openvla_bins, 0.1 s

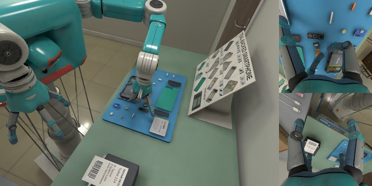R -252 70 431, -6 71 70, 59 -54 60, 126, tips 0 -73 123, 72 0 123, 0 72 123, -72 0 123. L 2 31 740, -12 64 76, -84 35 -42, 15, tips 0 14 111, 96 0 108, 0 -14 111, -96 0 109. Camera 592, 6 -71 -70

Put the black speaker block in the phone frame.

128 128 128 128 128 128 255 128 128 128 128 128 128 128 128 128 128 128 128 131 129 129 126 138 137 29 128 128 128 128 128 128 128 128 128 128 128 128
